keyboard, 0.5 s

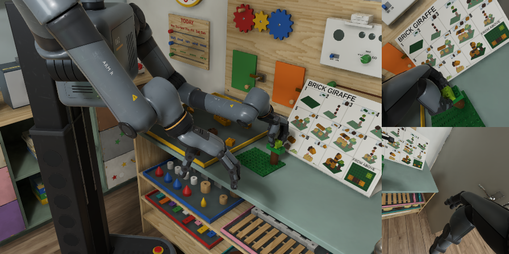R 34 478 672, 0 100 0, 99 0 -12, 96, tips 17 -13 122, 29 106 123, 6 107 125, -18 107 121. L 311 664 1135, 3 100 -1, -79 2 -61, 25, tips 16 -25 123, 25 -66 125, 6 -66 124, -14 -43 56. Base. Camera 1464, -1 47 89, 100 1 0

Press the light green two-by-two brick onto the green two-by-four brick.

L> d1 r11 x15 thumb -1 9 6 index 1 -5 2 middle 0 -5 2
